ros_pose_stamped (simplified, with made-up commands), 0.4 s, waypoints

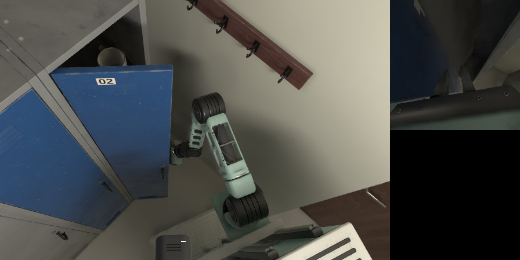R 617 54 988, 25 67 -70, 94 -35 0, 24. Camera 217 197 2594, 27 -21 -94, -41 -91 8
pose: {position: {x: 0.6174, y: 0.0538, z: 0.9878}, orientation: {x: -0.758, y: -0.527, z: -0.316, w: 0.219}}
gripper: {position: 0.0237}

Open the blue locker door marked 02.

pose: {position: {x: 0.6342, y: 0.0740, z: 0.9844}, orientation: {x: -0.733, y: -0.561, z: -0.306, w: 0.233}}
